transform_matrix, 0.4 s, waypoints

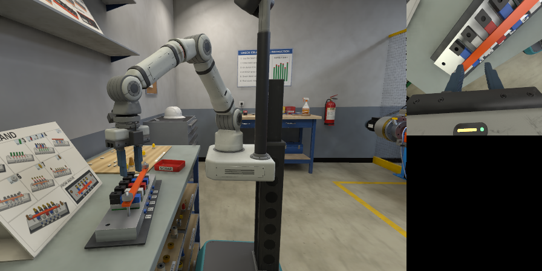R 349 543 149, 0 1 -100, -52 -85 -1, 38. Base. Camera 89 1102 347, 9 -98 -18, -100 -9 -2
matrix: 0.855 -0.519 -0.001 0.349 -0.519 -0.855 0.006 0.543 -0.004 -0.005 -1.000 0.149; gripper: 0.038
base: 0.000 0.000 0.000

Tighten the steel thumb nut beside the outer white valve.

matrix: 0.941 0.338 -0.001 0.358 0.338 -0.941 -0.002 0.483 -0.001 0.001 -1.000 0.150
